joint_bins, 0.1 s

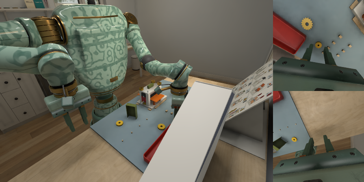R joints 105 74 -111 128 111 -93 86, 366 -326 159, 0 0 -100, -9 -100 0, 34. L joints 50 -13 -24 60 53 -130 -79, 545 29 54, 1 1 -100, -44 90 1, 36. Torso joints 327. Base. Camera 739 -423 450, -61 63 -49, 74 67 -7

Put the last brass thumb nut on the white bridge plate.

128 128 128 128 128 128 128 78 129 129 126 123 126 135 125 84 128 128 128 128
